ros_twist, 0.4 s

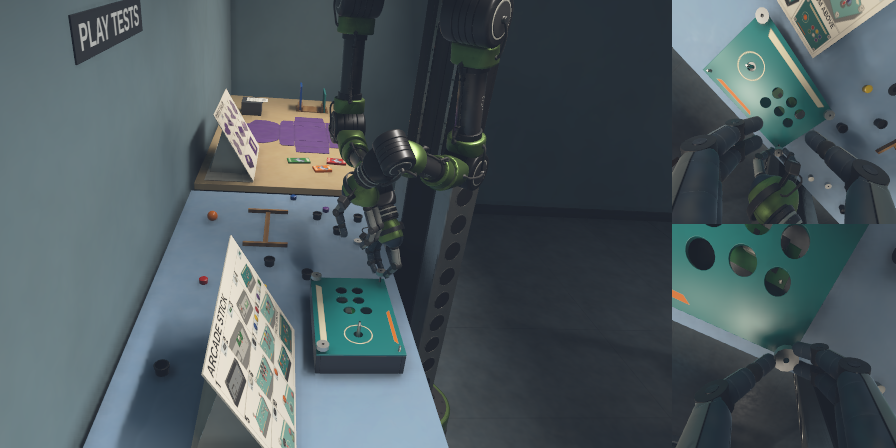R 196 175 97, 0 0 -100, 9 -100 0, 17, tips 0 -17 145, 12 17 146, -12 16 146. L 333 221 253, 0 0 -100, 34 -94 0, 45, tips 0 32 145, 12 -31 147, -12 -31 147. Base. Camera 964 1055 820, -50 -73 -46, -85 53 8

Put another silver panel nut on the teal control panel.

right_twist: {linear: {x: 0.000, y: -0.002, z: -0.015}, angular: {x: 0.00, y: 0.00, z: 0.00}}
right_gripper: {position: 0.002}
right_thumb: {thumb_x: 0.000, thumb_y: 0.000, thumb_z: 0.000}
right_index: {index_x: 0.000, index_y: 0.000, index_z: 0.000}
right_middle: {middle_x: 0.000, middle_y: 0.000, middle_z: 0.000}
left_twist: {linear: {x: 0.000, y: 0.000, z: 0.000}, angular: {x: 0.00, y: 0.00, z: 0.00}}
left_gripper: {position: 0.046}
left_thumb: {thumb_x: 0.000, thumb_y: 0.000, thumb_z: 0.000}
left_index: {index_x: 0.000, index_y: 0.000, index_z: 0.000}
left_middle: {middle_x: 0.000, middle_y: 0.000, middle_z: 0.000}
cmd_vel: {linear: {x: 0.000, y: 0.000}, angular: {z: 0.000}}
